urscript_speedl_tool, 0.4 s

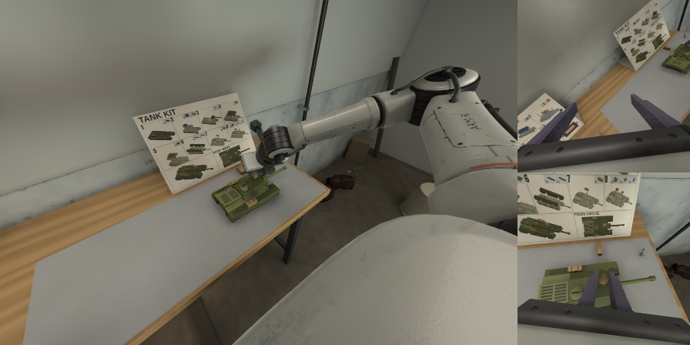R -14 423 477, -22 82 53, 93 0 38, 23. L -471 161 66, -23 66 71, 97 25 7, 128. Base. Camera 512, 0 67 75, 100 0 0

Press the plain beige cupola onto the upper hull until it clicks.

speedl(in_tool([-0.008, -0.004, 0.003, 0.01, 0.00, -0.01]), a=5) # right
rq_move(227) # right
speedl(in_tool([0.000, 0.000, 0.000, 0.00, 0.00, 0.00]), a=5) # left
rq_move(0) # left
set_base([0.000, 0.000, 0.000])
